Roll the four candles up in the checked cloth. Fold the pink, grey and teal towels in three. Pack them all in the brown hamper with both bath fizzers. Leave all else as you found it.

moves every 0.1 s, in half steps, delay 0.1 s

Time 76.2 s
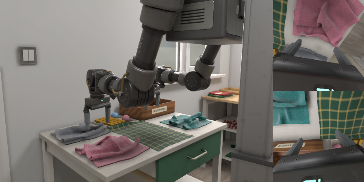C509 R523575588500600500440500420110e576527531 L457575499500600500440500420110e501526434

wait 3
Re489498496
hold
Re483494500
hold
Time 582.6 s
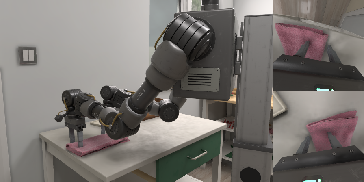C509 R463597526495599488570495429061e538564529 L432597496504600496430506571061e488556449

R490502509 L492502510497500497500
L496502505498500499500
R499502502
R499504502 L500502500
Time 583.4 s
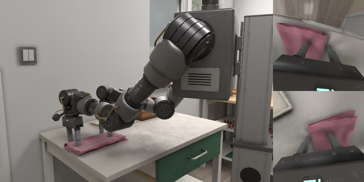C509 R461597528500599485570489429061e534561529 L430597498508599492430511571061e484551452

hold
R499502502502500501497 L500502500500500500497
hold
R499502502501500503497 L499502502500500500497
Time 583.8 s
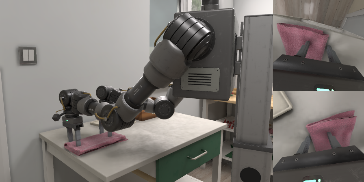C509 R461597528500599485570489429059e534561529 L430597498508599492430511571058e484551452

hold
R499504502500500500497 L499502502502500501497
hold
R497502501500500500497 L498502499500500500497
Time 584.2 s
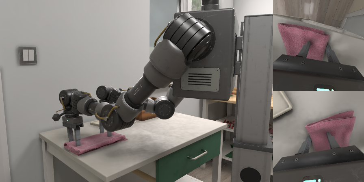C509 R461597528500599485570489430054e534561529 L430597498508599492430511571054e484551452

R499504502 L498504499
R499504502502500501497 L497504501500500500497
hold
R497506501502500501497 L499504502502500501497
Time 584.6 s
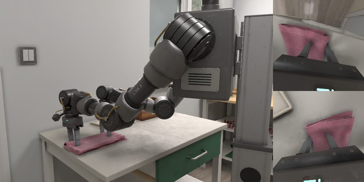C509 R461597528500599485570489430049e534561529 L430597498508599492430511571048e484551452

hold
R499504502501500503497 L499506502500500500497
hold
R499506502500502500497 L497504501502500501497
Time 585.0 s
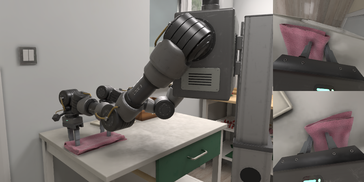C509 R461597528500599485570490430045e534561529 L430597498508599492430511571044e484551452

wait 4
L499506502
hold
hold
R497506503502500501497 L497506501500500500497
R497506503500500500500 L497504501498500499500
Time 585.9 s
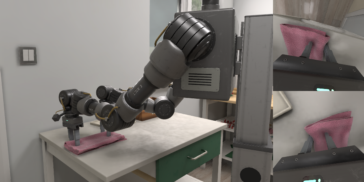C509 R461597528500599485570489429042e534561529 L430597498508599493430511571041e484551452

R496504505 L497504501496500499500
R496504505498500499497 L497506501496500499497
R496506505 L495504502
R497506503498498499497 L497504503498500499497
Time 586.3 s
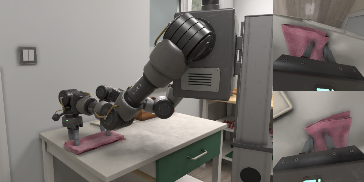C509 R461597528501599484570488429038e533560529 L430597498509599490430513571037e483550453

L497504501
R497504501502500501497 L497504501500500500497
R499504502
R499506502502500501497 L498504499502500501497
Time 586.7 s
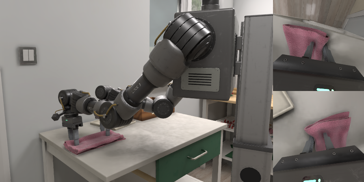C509 R460597529502599483570487430034e533560529 L430597498510599489430514570032e483549453

R499506502500500500500
R499506502500500500497 L498506499500500500497
hold
R499506502500500500497 L497504501500500500497
